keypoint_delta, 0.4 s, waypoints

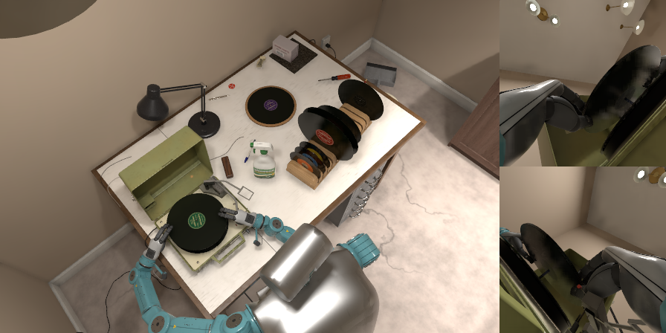R -181 1459 604, -90 26 36, -31 -95 -10, 5, tips 16 32 125, 22 54 125, 5 51 124. L -398 1459 540, 41 19 89, -20 97 -11, 1, tips 15 -38 125, 22 -54 125, 4 -53 125. Base. Camera 1609, -4 87 49, 100 5 0

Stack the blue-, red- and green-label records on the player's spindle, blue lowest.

R500500500502504500499496499t499500499i500502500m500503500 L499500499501495501500504500t497478491i499508497m501507497 B500500500
